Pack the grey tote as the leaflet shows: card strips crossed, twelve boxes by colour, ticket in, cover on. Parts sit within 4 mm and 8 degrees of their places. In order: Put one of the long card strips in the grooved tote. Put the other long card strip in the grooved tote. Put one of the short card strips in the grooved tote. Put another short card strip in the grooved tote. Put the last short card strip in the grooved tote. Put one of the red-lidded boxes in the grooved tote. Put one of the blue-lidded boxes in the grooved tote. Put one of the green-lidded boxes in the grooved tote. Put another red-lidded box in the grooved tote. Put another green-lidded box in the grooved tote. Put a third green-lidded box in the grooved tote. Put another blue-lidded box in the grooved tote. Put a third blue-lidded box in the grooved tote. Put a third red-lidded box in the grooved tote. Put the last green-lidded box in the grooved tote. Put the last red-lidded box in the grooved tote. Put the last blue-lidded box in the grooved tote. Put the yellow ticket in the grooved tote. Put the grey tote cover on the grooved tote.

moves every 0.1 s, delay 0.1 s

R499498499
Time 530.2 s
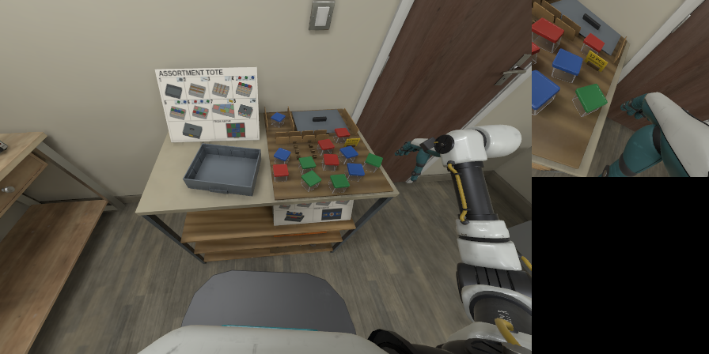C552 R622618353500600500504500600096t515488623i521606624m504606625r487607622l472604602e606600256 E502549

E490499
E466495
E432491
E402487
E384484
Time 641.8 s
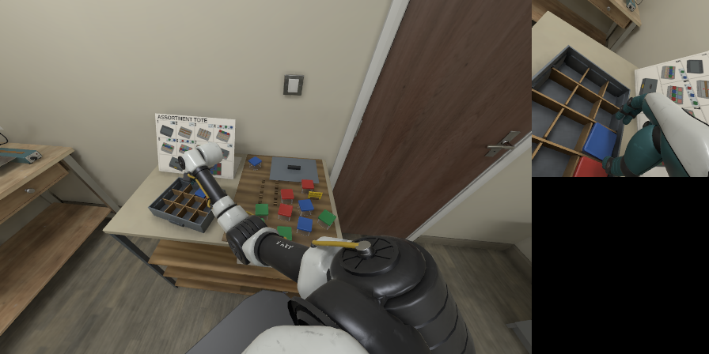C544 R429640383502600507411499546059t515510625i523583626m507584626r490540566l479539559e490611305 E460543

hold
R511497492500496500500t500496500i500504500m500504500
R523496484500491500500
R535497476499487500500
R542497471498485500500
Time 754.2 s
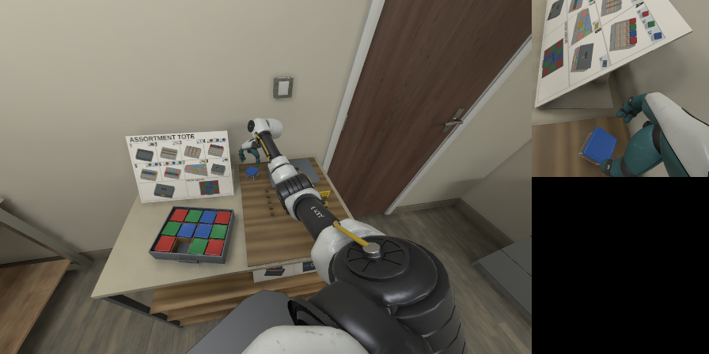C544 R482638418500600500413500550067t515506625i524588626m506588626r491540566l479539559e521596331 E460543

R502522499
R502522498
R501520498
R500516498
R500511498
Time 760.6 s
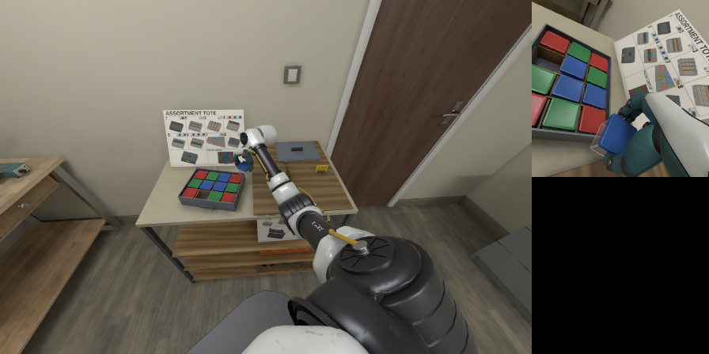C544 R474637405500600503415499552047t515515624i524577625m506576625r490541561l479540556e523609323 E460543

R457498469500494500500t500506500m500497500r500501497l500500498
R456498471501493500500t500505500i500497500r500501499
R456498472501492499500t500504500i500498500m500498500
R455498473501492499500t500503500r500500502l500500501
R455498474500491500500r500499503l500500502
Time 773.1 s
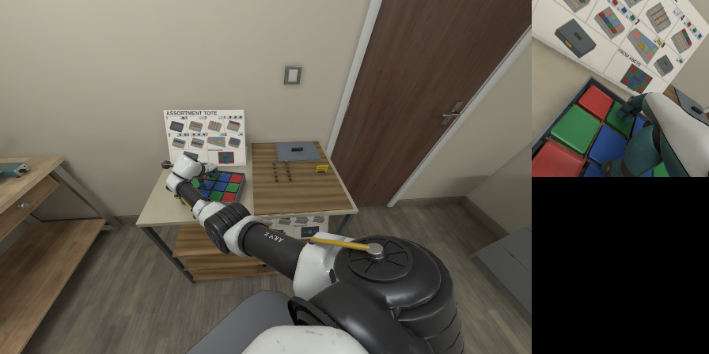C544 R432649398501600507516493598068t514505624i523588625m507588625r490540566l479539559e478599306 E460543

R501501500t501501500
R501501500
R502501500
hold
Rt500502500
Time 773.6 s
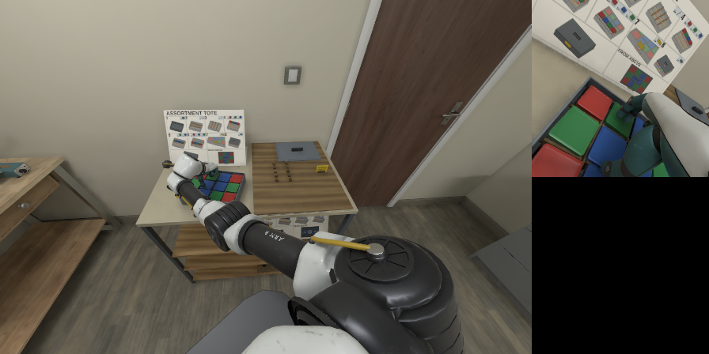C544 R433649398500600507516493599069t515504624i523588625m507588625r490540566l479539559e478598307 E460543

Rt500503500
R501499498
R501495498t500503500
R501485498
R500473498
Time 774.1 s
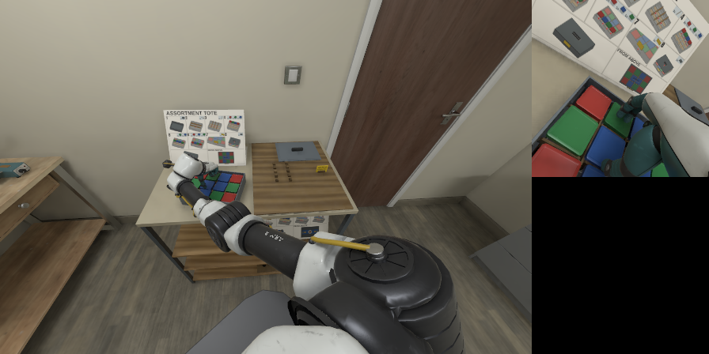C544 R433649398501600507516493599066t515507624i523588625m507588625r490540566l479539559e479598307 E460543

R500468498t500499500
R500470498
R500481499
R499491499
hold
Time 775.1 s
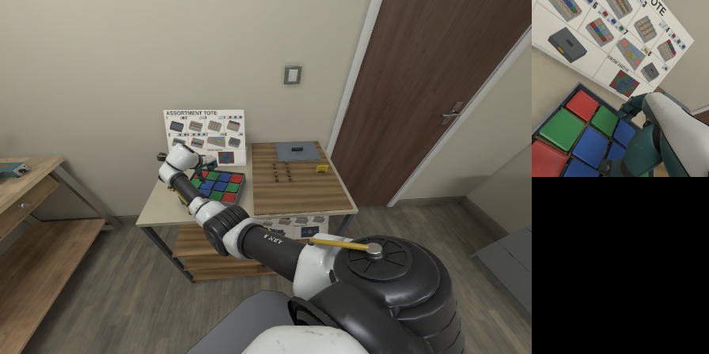C544 R436638395507600506515493599067t515506624i523588625m507588625r490540566l479539559e478599305 E460543

R511517484499500491500
R507520489499500494500
R504518494499500497500
R501512497
R500508498
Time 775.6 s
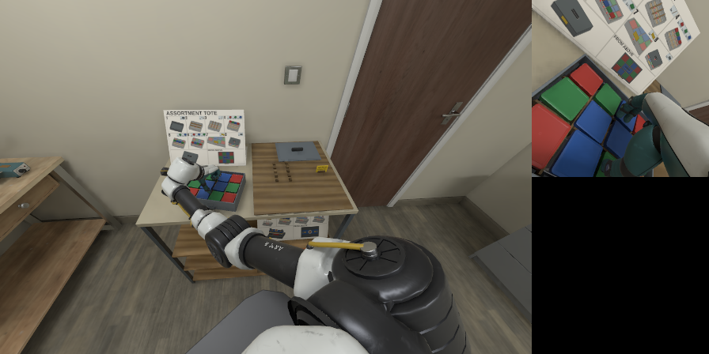C544 R440648389518598504515493599067t515506624i523588625m507588625r490540566l479539559e479605301 E460543

R500505499
R500501499
R499500499
hold
R499500499
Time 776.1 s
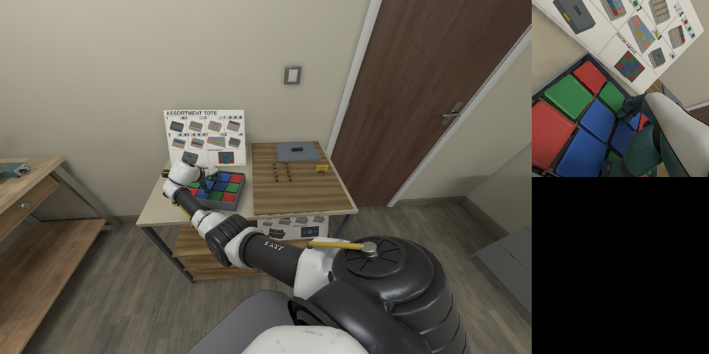C544 R440650390518598504515493599067t515506624i523588625m507588625r490540566l479539559e479604301 E460543

R499500498
R498500498
hold
hold
R500498498t500500501
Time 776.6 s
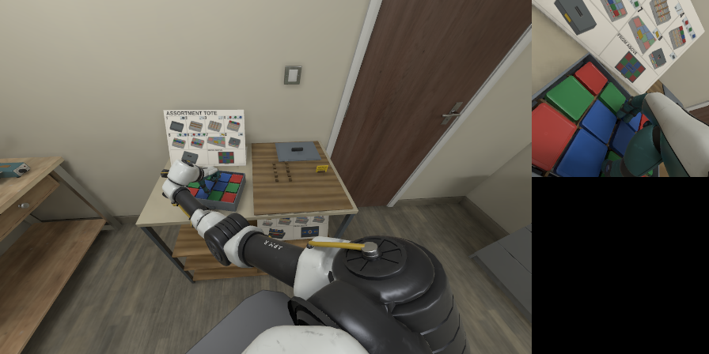C544 R439650390518598504515493599067t515506624i523588625m507588625r490540566l479539559e478603301 E460543

R500494498
R500484498
R500474498
R500469499t500500499
R500470499
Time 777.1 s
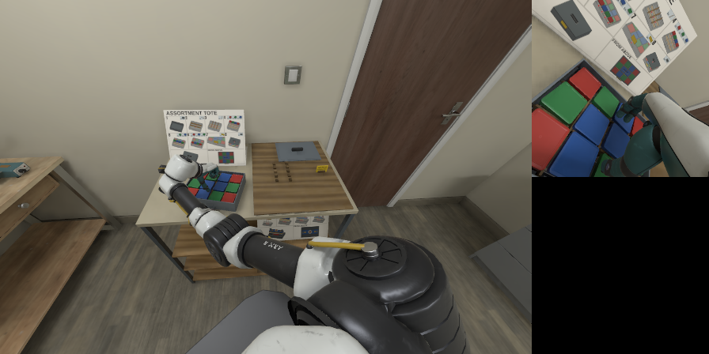C544 R439643389518598504515493599067t515506625i523588625m507588625r490540566l479539559e478603301 E460543

R500480499
hold
R500498498
hold
R502498499t500507500i500493500m500494500
R513498502500499500500t500513500i500487500m500488500
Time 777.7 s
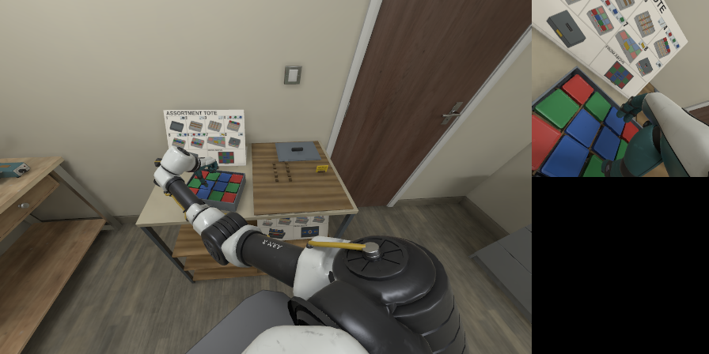C544 R439636389518598504515493599067t515506624i523587625m507587625r490540566l479539559e477602301 E460543

R526498506t500513500i500488500m500488500
R540498511500498501500t500511500i500488500m500488500
R550498514500498502500t500509500i500488500m500488500
R555498514500498502500t500509500i500490500m500489500
R555498514500498502500t500508500i500495500m500495500
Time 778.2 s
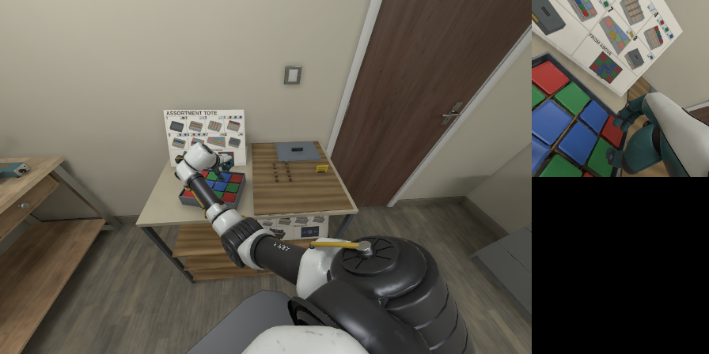C544 R458636395516599505512493599029t515524624i523567625m507568625r490540566l479539559e487610303 E460543

R553498514500497502500t500502499i500498499m500498499
R554498515501497502500t501514496i499491498m499492497r500500498l500500498
R554497515501498502500t500503499i500498499m500498499r500500499l501500500
R554497514500498502500t501513497i499495499m500494498r500500498l500500499
R554497514500498501500t499495503i501504502m500503502r500500501l500500501
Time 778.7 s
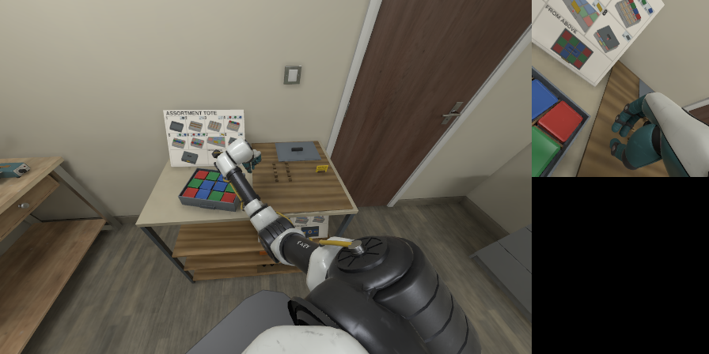C544 R486636403512599506507493599010t516535622i523559624m506560624r490540565l479539559e510619308 E460543

R554498514500498501500t500502500i500499500m500498500r499500500l500501500
R553498514500498502500t499493502i501504501m500504502r500500501l500500501
R554497515500498502500
R554497515500497502500
R555497514500497502500
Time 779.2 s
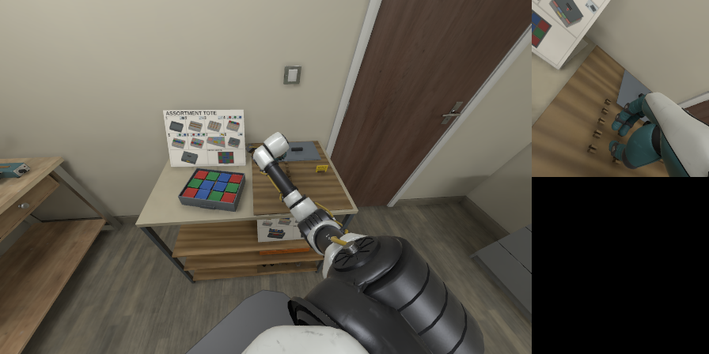C544 R514636412509599506503494600016t515532624i524563625m506562625r490540566l479539559e538617314 E460543

R554497514501498502500
R554497514501498502500
R554498514500498502500
R554497515500498502500
R554497515501498502500
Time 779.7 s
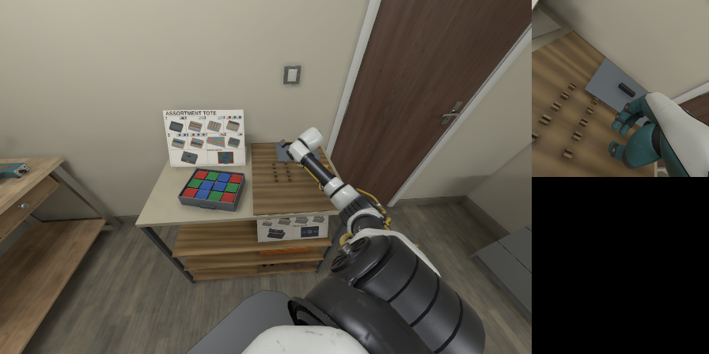C544 R543636420505600506499494600017t515531624i524563625m506563625r490540566l479539559e566604317 E460543

R554497514501497502500
R553498514500497502500
R551497514500498502500
R541497511
R530498507501499501500
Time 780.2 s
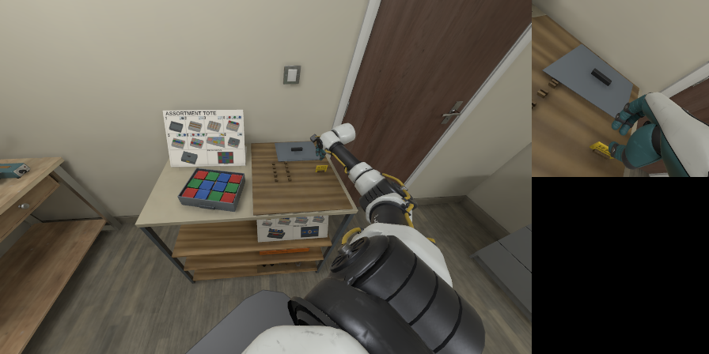C544 R571636428500600506495494600017t515531624i524563625m506563625r490540566l479539559e576591319 E460543

R516498503
hold
hold
hold
hold
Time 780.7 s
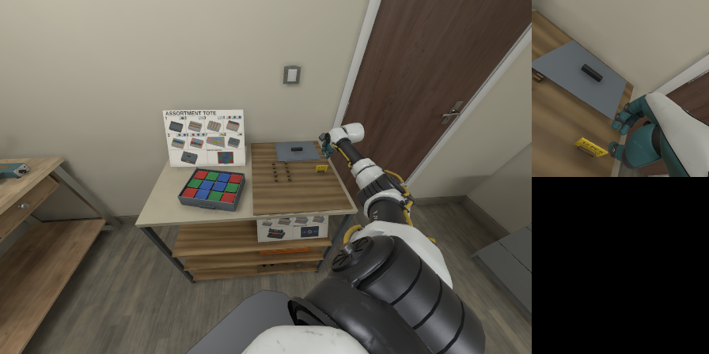C544 R577636430500600507494493600017t515531624i524563625m506563625r490540566l479539559e575589321 E460543

hold
R499498497
hold
R499497497
hold
hold
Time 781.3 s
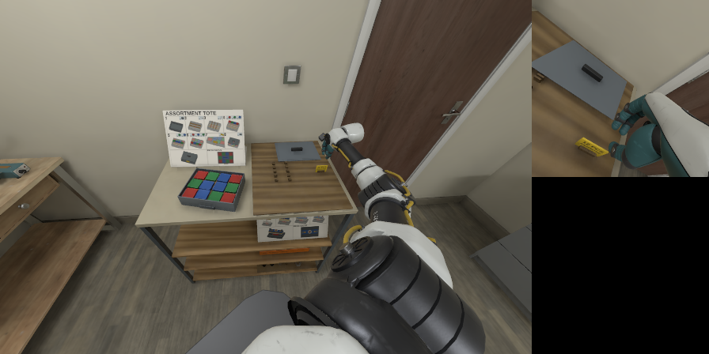C544 R577636430500600507494493600017t515531624i524563625m506563625r490540566l479539559e575589321 E460543

hold
R499510497
R499522497
R498529497
R499529498
R499525497
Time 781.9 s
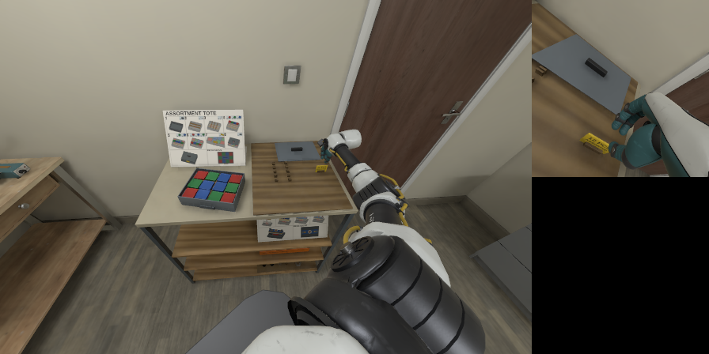C544 R576644429500600507494493600017t515531624i524563625m506563625r490540566l479539559e572592321 E460543

R499518497
R499508497
hold
hold
hold
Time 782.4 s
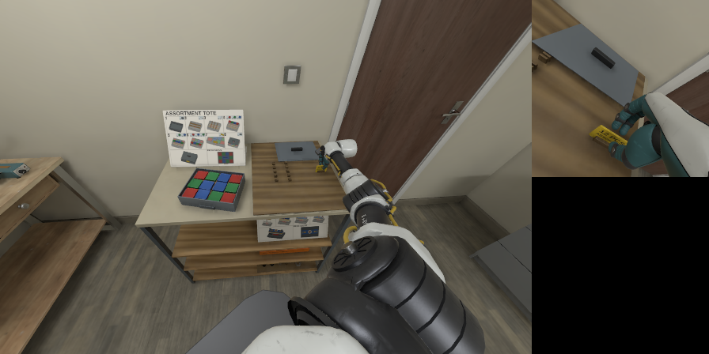C544 R576653429500600507494493600017t515531624i524563625m506563625r490540566l479539559e567595322 E460543

hold
R500497498
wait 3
Rt500505500i500495500m500495500
hold
Rt500505500i500495500m500494500
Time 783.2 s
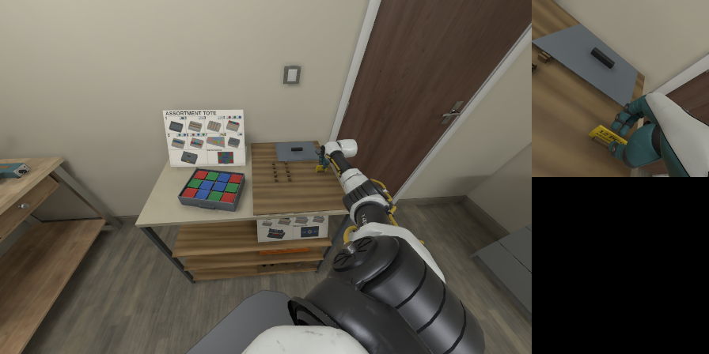C544 R577653429500600507494493600012t515534624i524561626m506560626r490540566l479539559e567595322 E460543

Rt500504500i500495500m500494500
Rt500504500i500495500m500494500
Rt500504500i500494500m500495500
Rt500501500i500499500m500498499
Rt501505498i499498499m500497498r500500499l500500499
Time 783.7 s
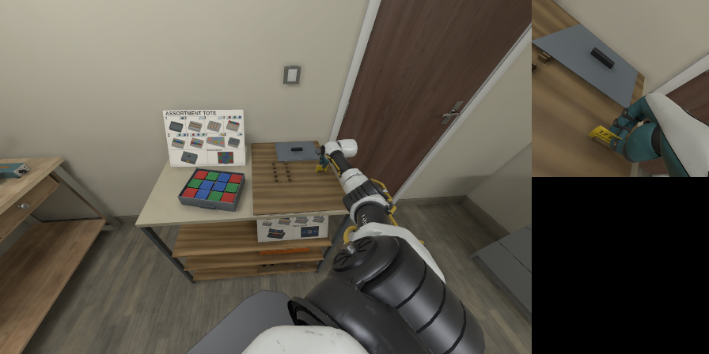C544 R577652429500600507494493600000t515538625i524553626m506553627r490540566l479539559e567595322 E460543

Rt501510496i499497498m499495497r500500497l501500497
Rt501511496i499495498m499494497
Rr500500497l501501497
R499493497t501510497m500493497r500500497
R499486497l500500498
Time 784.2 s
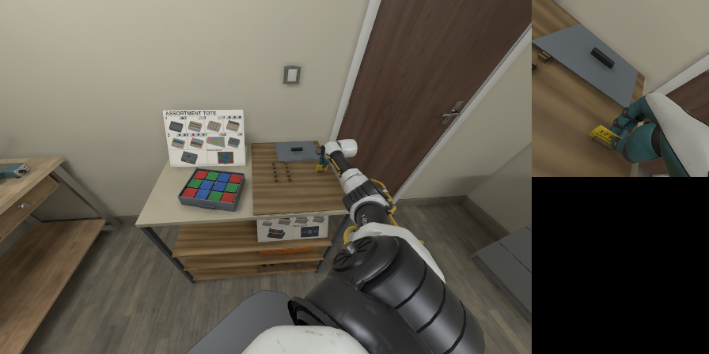C544 R576653429500600507494493600000t515539624i524553625m506553626r490540562l479540556e567595322 E460543

R500476498r500500497l500500498
R500466497
R496464495500501500500t501511496r499501497l500501498
R490472490500503499500
R485482487500505499500
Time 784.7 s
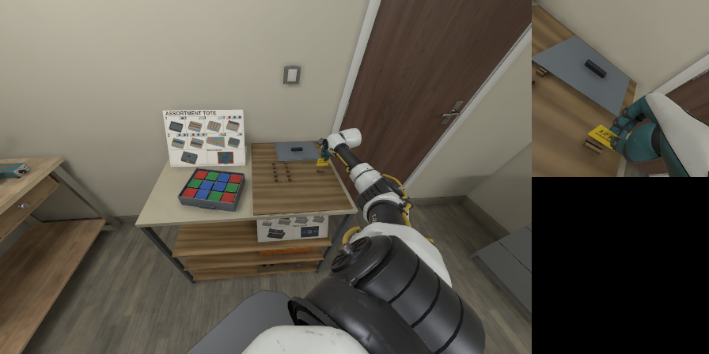C544 R575639429500600507495493600000t515539624i524553625m507553626r490541558l479541553e575591320 E460543

R481490484500506498500r500501499l500501499
R477495482500506498500
R474498480500507498500
R471498477500509498500r500501499l500500499
R464499472499512497500
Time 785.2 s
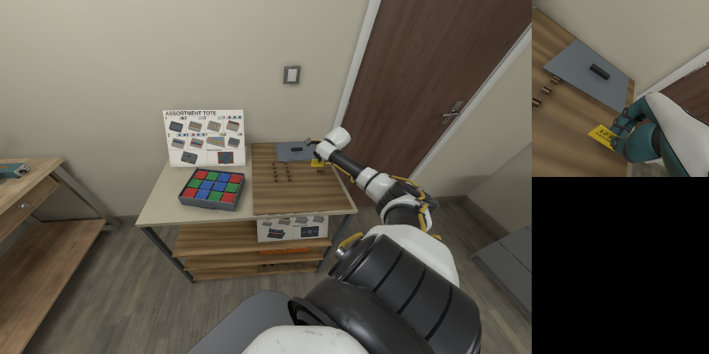C544 R564636420505600507507492599000t515539624i524553625m507553626r490542557l478542551e584588314 E460543

R460499470499513496500
R459498470500512496500
R459498470500512497500
R459499470500513497500
R459499470499513496500
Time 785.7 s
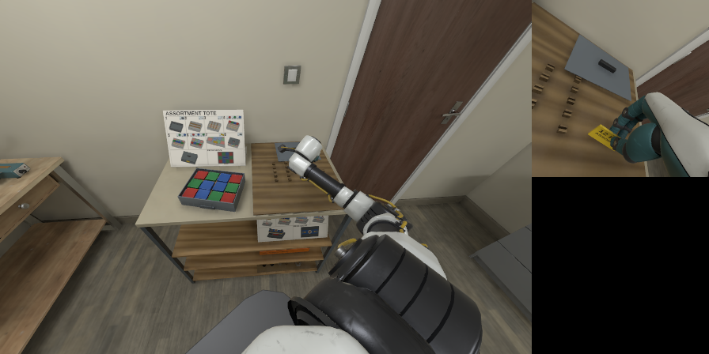C544 R545636405512599506529491595000t515539624i524553625m507553626r490542556l478542551e576603310 E460543

R459500471499512496500
R461499472499512496500
R461500472499512496500
R460500471499512496500
R460500471499512496500
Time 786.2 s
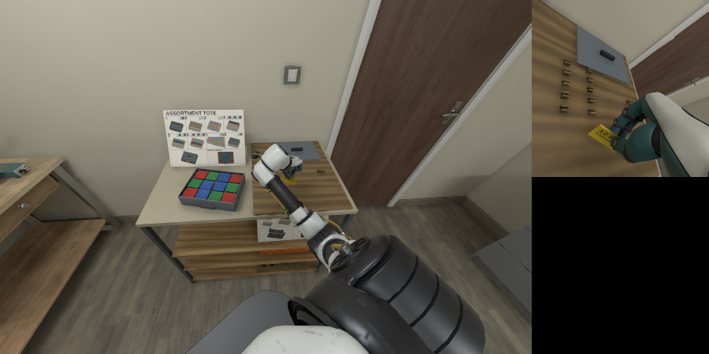C544 R525636390520598502549488586000t515539624i524553625m507553626r490542556l478542551e545623305 E460543

R463499473499511496500
R469499477499509497500
R479498484500506498500
R491499492
hold
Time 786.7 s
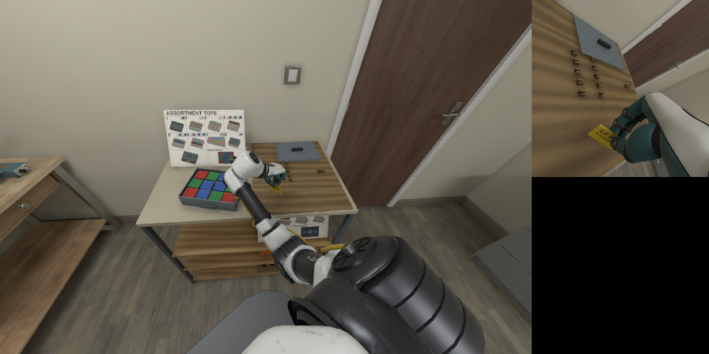C544 R510636379525597498562486577000t515539624i524553625m507553626r490542556l478542551e520628299 E460543

hold
R500498499
hold
hold
R499498499
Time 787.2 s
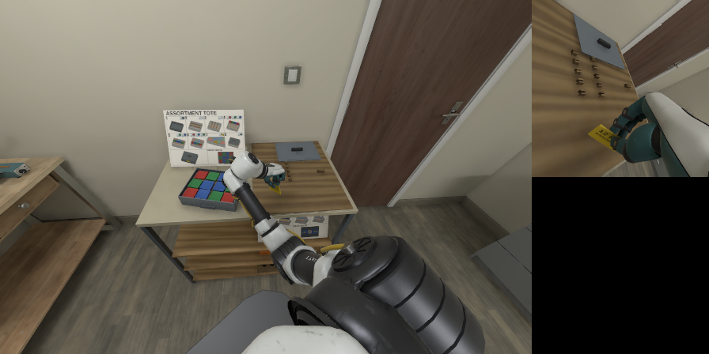C544 R510636379525597498562486577000t515539624i524553625m507553626r490542556l478542551e519628298 E460543

R500499500
R500499500
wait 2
B500500501
B500500508
B500500520
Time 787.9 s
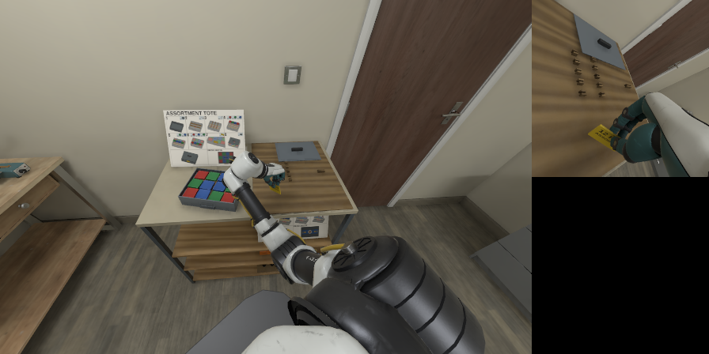C544 R510636379525597498562486578000t515539624i524553625m507553626r490542556l478542551e519627298 E460543

B500500534
B500500548
B500500559
B501499566
B501499570
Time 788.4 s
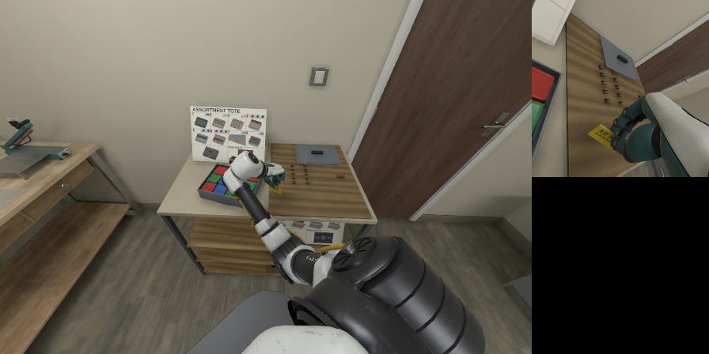C544 R510636379525597498562486578000t515539624i524553625m507553626r490542556l478542551e518627298 E460543

B500500573
B500500570
B500499565
B500499557
B500500547
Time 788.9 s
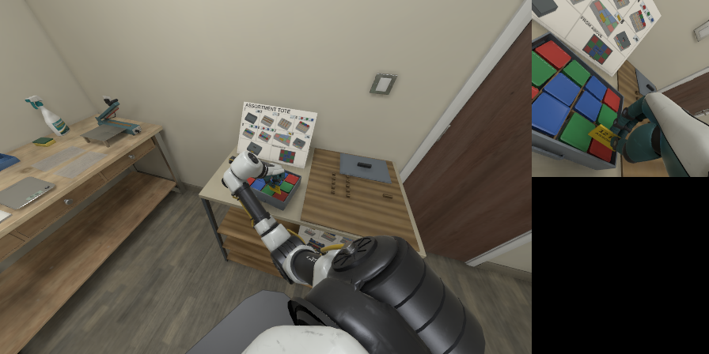C544 R510636379525597498562486578000t515539624i524553625m507553626r490542556l478542551e519627298 E460543

B501500533
B501500519
hold
hold
hold
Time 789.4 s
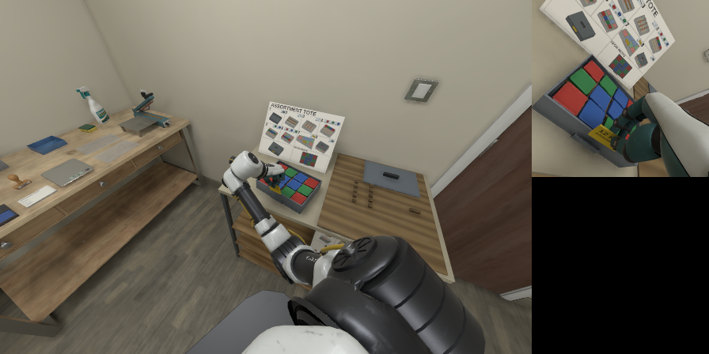C544 R510637379525597498562486578000t515539624i524553625m507553626r490542556l478542551e519627298 E460543

hold
hold
hold
R501505500500499499500
R503512502501497498500
